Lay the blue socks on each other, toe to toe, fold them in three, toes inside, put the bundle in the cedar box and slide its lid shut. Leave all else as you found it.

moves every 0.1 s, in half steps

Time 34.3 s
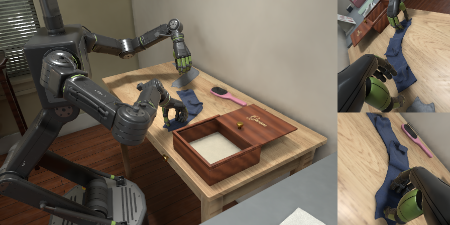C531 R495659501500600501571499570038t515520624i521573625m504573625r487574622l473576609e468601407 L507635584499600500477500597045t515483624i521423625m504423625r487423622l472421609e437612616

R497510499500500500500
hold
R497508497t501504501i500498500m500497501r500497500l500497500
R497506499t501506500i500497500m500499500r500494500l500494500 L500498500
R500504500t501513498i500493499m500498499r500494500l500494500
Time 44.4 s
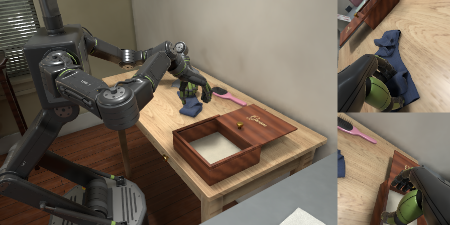C531 R516621477499600500596501529060t515509625i521584625m504584626r487585622l473587609e464582398 L513659566501600496477504597042t515483624i521426625m504425625r487427622l472425609e439624605

L497504497t500496500i500504500r500505500l500505500
Lt500496500i500504500m500504500
L497506499t500489500i500504500m500504500r500505500l500505500
L497506497i500504500m500504500
L497506497499500503500t501489500i500505500m500504500r500506500l500505500
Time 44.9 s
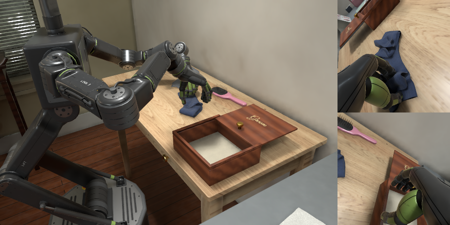C531 R516621477499600500596501529060t515509625i521584625m504584626r487585622l473587609e464582398 L513659565501600496477504597027t514473624i521431625m504432625r487434622l472432609e439624604

Lt501496500i500505500m500504500l500504500
L497504499t501496500i500505500m500504500r500506500l500505500
Lt501496500i500505500m500504500l501505500
L497506499i500505500m500504501r500506499l501505500
Lt500496500i500506500m500504501l500505500
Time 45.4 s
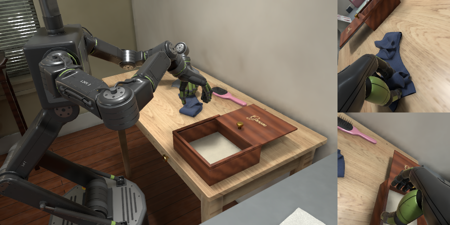C531 R516621477499600500596501529060t515509625i521584625m504584626r487585622l473587609e464582398 L514659564500600495477505597014t515467624i521438626m504438625r487442622l473440609e439624604

L496506499t500496500i500506500m500504500r500506500l500505500
L496506499t500496500i500506500m500505500r500505500l500505500
Lt500495500i500507499m500505500r500505500l500505500
Lt500495500i500507499m500505500r500506500l500505500
L497506503t500493499i500507499m500505500r500505500l500505500
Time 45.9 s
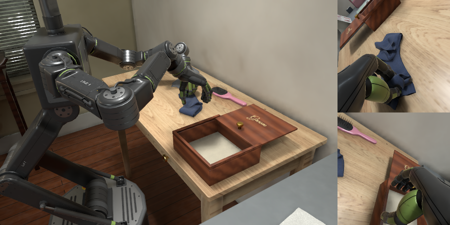C531 R516621477499600500596501529060t515509625i521584625m504584626r487585622l473587609e464582398 L514659563500600495477505597006t515465625i521444626m504444626r487450622l472448609e439624604

Lt500497499i500502499m500505500l500504500
Lm500506500
Lt501490497i499506498m500502498
Lt501483495i499510497m500503497
Lt502477492i499513496m500504497
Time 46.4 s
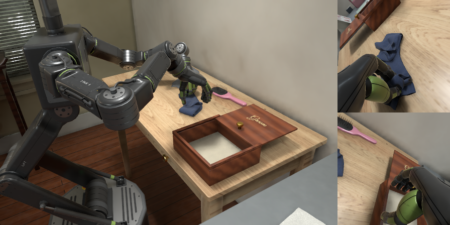C531 R516621477499600500596501529060t515509625i521584625m504584626r487585622l473587609e464582398 L514659563500600495477505597004t515464625i521445626m504445625r487452622l472451609e440624604

hold
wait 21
L496496499502504499500
L497484497504506499500
L501468489506508500500
L503452478508510499500
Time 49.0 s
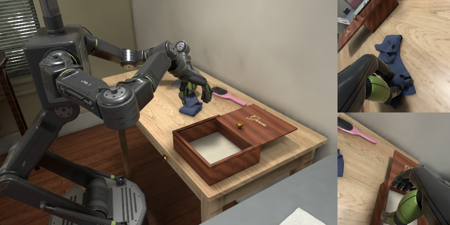C531 R516621477499600500596501529060t515509625i521584625m504584626r487585622l473587609e464582398 L514656563500600497480503598003t515463625i521445626m504445625r487452622l472451609e441622603

L504444463509514501500
L508444449509516501500
L513452437509516501500
L513462430509514501500
L510474427509514501500
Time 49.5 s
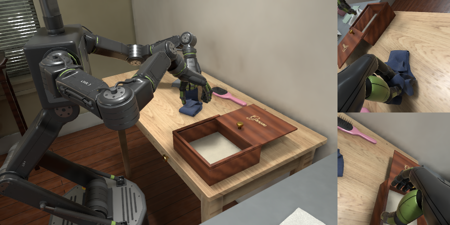C531 R516621477499600500596501529060t515509625i521584625m504584626r487585622l473587609e464582398 L517643548499600505494495600003t515463625i521445626m504445625r487452622l472451609e452614594

L504484423508514499500
L495494422510516499500
L487506424510516499500
L483522430510518499500
L484534438510520499500l500499500
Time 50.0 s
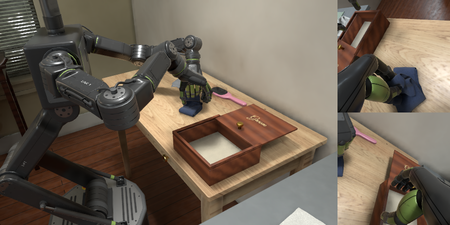C531 R516621476499600500596501529060t515509625i521584625m504584626r487585622l473587609e464582398 L516644528501599515509485598003t515463625i521445626m504445625r487452622l472451609e459611580

L487538456510518499500t501488495i499506497m501500499r500494501l499494501
L491534473508514497500t500502498i500493499m500491500r500486501l498486501
L494520487506508498500t500513499i500487499m500487500r500483500l500480500
L496508493502504499500t500515500i500486499m500486500r500484499
L496498495t500513501m500492500r500489499
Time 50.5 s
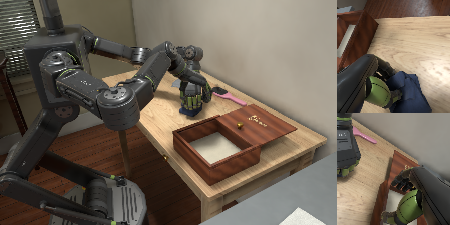C531 R516621477499600500596501529060t515509625i521584625m504584626r487585622l473587609e464582398 L515651521504598521520478596025t515473624i521433625m504433625r487435622l471431610e460612573

Lt500505500i500496500l501496499
Lt500501500
Lt500499500
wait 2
L498498501
R496498501500502500500t500495500i500506500m500506500r500505500l500503499 L498496501
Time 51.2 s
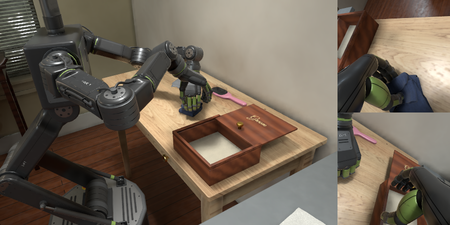C531 R516621477499600500596501529060t515509625i521584625m504584626r487585622l473587609e464582398 L515651520504598521520479596033t515477624i521429625m504429625r487429621l472427609e460612573

R496498501500504500500t500488500i500513500m500513500r500512500l500509497 L498490501
R499498503500508500500 L498478501
R499496503500514500500l500506498 L497458503494500500500
R498496501500518500500 L496440508488500502500t500507500i500494500m500494500r500494500l500493500e507474521
R497498503500520500500 L492434526486494503500t500514500i500487500m500486500r500487500l500486500e503470547
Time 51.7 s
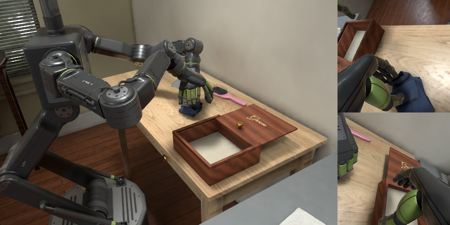C531 R516621476499600501598501518085t515497624i521597625m504597626r487597622l473596606e466582399 L514641521503599515519484597040t515480624i521426625m504426625r487425622l472423609e461609575

R497498503498520501500 L483438550486486503500i500488500r500488500e492482570
R496498508498520501500 L473454576488476502500e474504587
R497500518499520498500 L466466595492470501500
R496508546499520498500 L463474605494468502500
R495514573498520501500 L463474605496468501500
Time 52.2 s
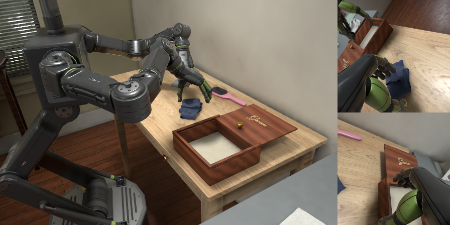C531 R516622483500600500600500499085t515497624i521597625m504597626r487597622l473596606e471582406 L507631543500600507495493600060t515491624i521416625m504415625r487416622l472413609e453610598

R496518596498520501500 L465474604496468501500
R497518604500518500500 L465472604496468501500
R494520608500518500500 L463472605496468499500
R493518606500520500500 L463472603496468499500
R495516599500518500500e528496609 L464474601496468499500
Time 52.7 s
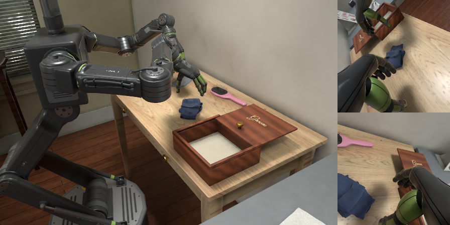C531 R515628511499600500598501481085t515497624i521597625m504597626r487597622l473596606e485585435 L497624571499600503465497594060t515491624i521416625m504415625r487415622l472413609e435610619

R496514583500514500500e518480597 L465474598496468499500
R498508551501508497500e508482563 L471478579497474499500
R499502522501504497500e502496527 L480482553500482500500
L489490525500490500500
hold
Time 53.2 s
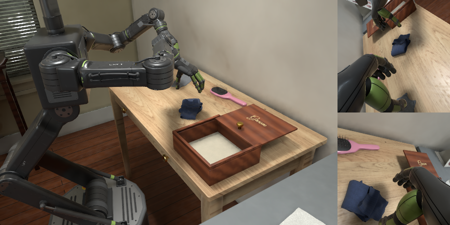C531 R515630521500600500597500475085t515497624i521597625m504597626r487597622l473596606e487582450 L492620587500600500449500586060t515491624i521416625m504415625r487415622l472413609e421608629

hold
R497498499
hold
hold
hold
R499498496 L498498494
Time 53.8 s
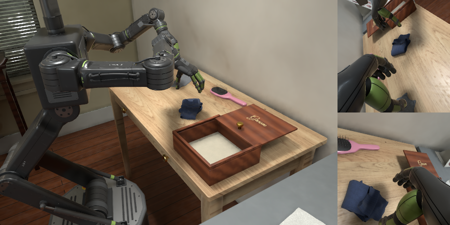C531 R515630521500600500597500476085t515497624i521597625m504597626r487597622l473596606e487582450 L492620587500600500449500586060t515491624i521416625m504415625r487415622l472413609e421608629

hold
hold
hold
R498506501 L499496498
R499524503
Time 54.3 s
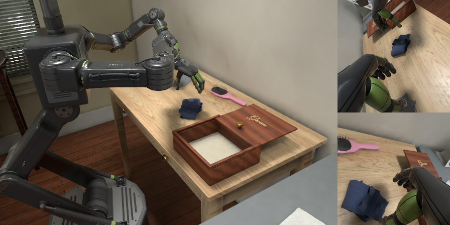C531 R515631521500600500597500476085t515497624i521597625m504597626r487597622l473596606e487582450 L492620587500600500449500586060t515491624i521416625m504415625r487415622l472413609e421608629

R501546508
R502564512
R501574516
R501576516500500500500
R500570513
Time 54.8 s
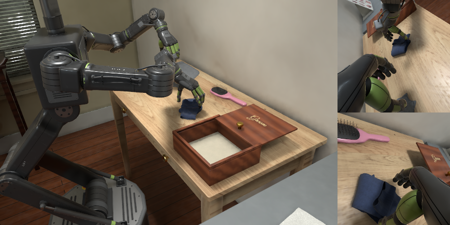C531 R515649525499600500597501476085t515497624i521597625m504597626r487597622l473596606e487591454 L492620587500600500449500586060t515491624i521416625m504415625r487415622l472413609e421608629

R499558509
R499544503
R499530498
R499520498
R499508498
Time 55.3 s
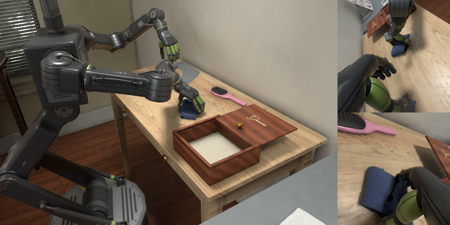C531 R516659526500600500597500476085t515497624i521597625m503596625r487597622l473596606e486597456 L492620587500600500449500586060t515491624i521416625m504415625r487415622l472413609e421608629

R497504499
hold
Rt500505500i500495500m501495500r500495500l500497501
R501502497
Rt500510500i500494500m501489500r500495500l500495502
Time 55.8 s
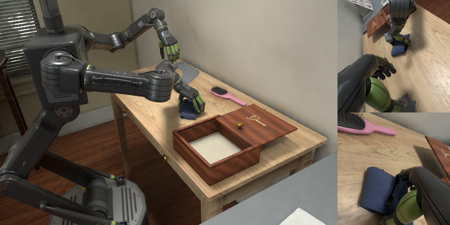C531 R516659526500600500597500475077t515502625i521593625m504594625r487592622l473591609e486597456 L492620587500600500449500586060t515491624i521416625m504415625r487415622l472413609e421608629

R499502498t500504500i500494500m500494500r500495500l499497501
Rt500510500i500488500m500488500r500489500l499496500 L497498499
R499502496t500503500i500497500m500499500r500494500
R501502496t500511499i500496500m500497500r500496500l500498500
Rt501518499i500493500m500496500r500497500l500497500
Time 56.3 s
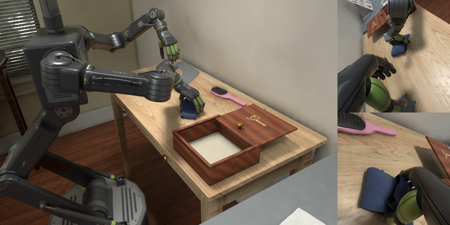C531 R516659526500600500597500476058t515512624i521583625m504586625r487583622l473586609e486597456 L492620587500600500449500586060t515491624i521416625m504415625r487415622l472413609e421608629

R503502495t501519498i500491500m500494500r500496500l500496500
Rt501515498i500489499m500492500r500494500l500494500
R499502496t501511498i500488499m500492500r500493500l500493500
R499502498t500509499i500488499m500492500r500492500l500493500
Rt500508498i500491499m500493499r500493500l500494500
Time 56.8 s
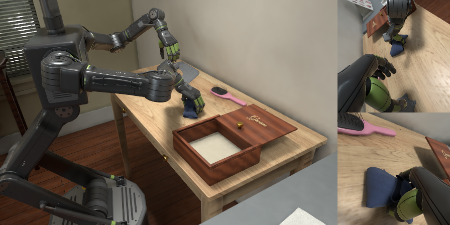C531 R518659526500600500597500475026t516532622i521571625m504575625r487573622l473575609e486596456 L492620587500600500449500586060t515491624i521416625m504415625r487415622l472413609e421608629

R499500498t500507498i499492499m500494499r500494500l500494500
R501502496t501507499i499492499m500495500r500495500l500494500
Rm500496500r500496500
R499502496t501506499i500493499m500496500r500496500l500496500
R499502496t501507498i500493499m500496500r500496500l500496500
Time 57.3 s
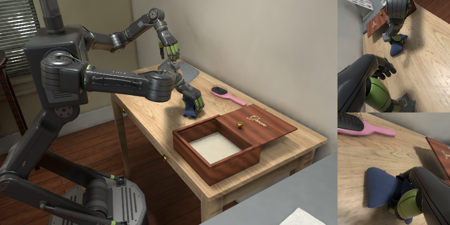C531 R518659526500600500597500476016t516536622i521566624m504567624r487566622l472568609e486596456 L492620587500600500449500586060t515491624i521416625m504415625r487415622l472413609e421608629

R499502496t501507498i500492499m500496500r500496500
R499502496t501508498r500497500l500497500
Ri500492499m500497500r500497500
Rt501509497i500492498r500497500l500498500
Ri500491498m500497499l500498500
Rt501510497m500497499r500497500l500498500
R496500499l500498500
R496494499
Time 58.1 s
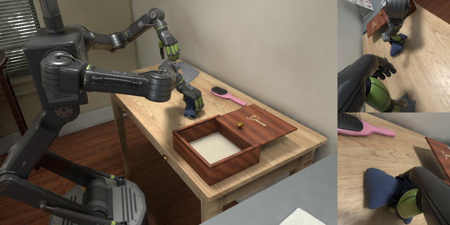C531 R518659526500600500597500475012t515537622i521563625m504563624r487560622l472562609e486596456 L492620587500600500449500586060t515491624i521416625m504415625r487415622l472413609e421608629

R497484499
R499466496i499491498l500499500
R499450492t501511497m500497500
R499434485500498500500
R501424478500496500500i499491497m500497499r500498499l500499500
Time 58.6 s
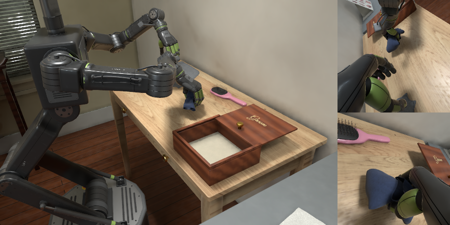C531 R519647524500600500597500477011t515536623i521563625m504563625r487560622l472561609e487591454 L492620587500600500449500586060t515491624i521416625m504415625r487415622l472413609e421608629

R503420472500494500500t501512496i500490497m501496498r500497499l500498500
R506422460500492500500
R508430442500488500500
R511440425500486500500m500497499
R513450411500484500500
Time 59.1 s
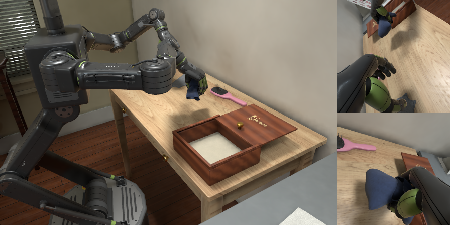C531 R521629509500600500599500486011t516536623i522562625m504562624r487558622l472559609e486580438 L492620587500600500449500586060t515491624i521416625m504415625r487415622l472413609e421608629

R514462403501480502500
R515474398501480502500
R516484396500480500500
R516492396500480500500
R515498394500478500500
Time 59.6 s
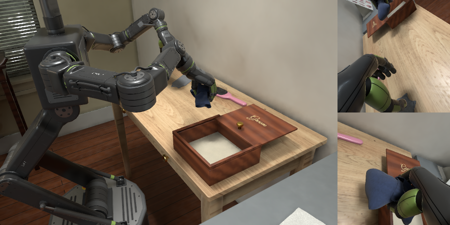C531 R526625482499600500600501505011t516536623i522562625m504562624r487558622l472559609e475578411 L492620587500600500449500586060t515491624i521416625m504415625r487415622l472413609e421608629

R515498394500478500500
R515498394500480500500
R515498394500480500500
R516498396499480498500
R516498402499480498500
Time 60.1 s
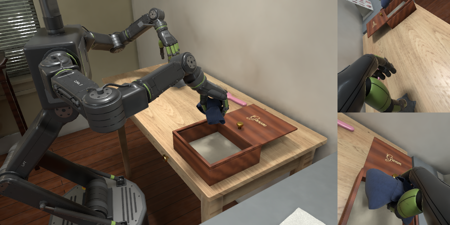C531 R531625454500600499597501524010t517536623i522562625m504562624r487558622l472559609e458579392 L492620587500600500449500586060t515491624i521416625m504415625r487415622l472413609e421608629

R512498416500482500500
R509496438500488500500
R504496463499492498500
R501498485
hold
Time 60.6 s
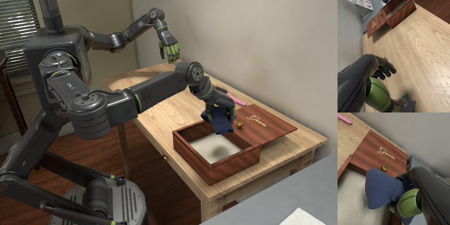C531 R533625442500600499595500532010t517536623i522562625m504561624r487558622l472559609e450580387 L492620587500600500449499586060t515491624i521416625m504415625r487415622l472413609e421608629

hold
hold
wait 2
R497496503
hold
hold
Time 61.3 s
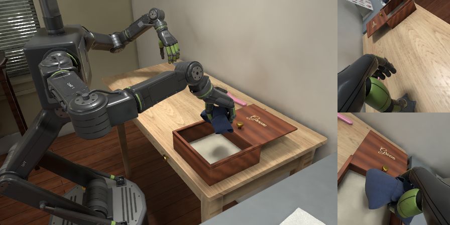C531 R533625443500600499595500532010t517536623i522562625m504561624r487558622l472559609e451580387 L492620587500600500449499586060t515491624i521416625m504415625r487415622l472413609e421608629

R498498501
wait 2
R498510501
R498524501
R498544501
R500560500
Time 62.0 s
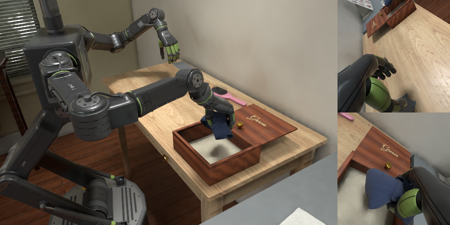C531 R533632443500600499595501532010t517536623i522562625m504561624r487558622l472559609e451581387 L492620587500600500449499586060t515491624i521416625m504415625r487415622l472413609e421608629

R498570501
R498572501
R498564501
R497554499e506508504
R497544499
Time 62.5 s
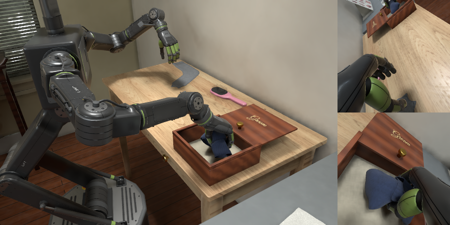C531 R533650443499600499595501532010t517536623i522562625m504561624r487558622l472559609e452586388 L492620587500600500449499586060t515491624i521416625m504415625r487415622l472413609e421608629

R500534500
R499528503500500500500t499505498i499497499m500503500r500505501l499505501
R499518503t498487502i499512501m500515502r500515502l497518502
R500508500t498471502i500525501m500519502r500527500l499526500
R502500499t499470501i500525500m500521500l500523498
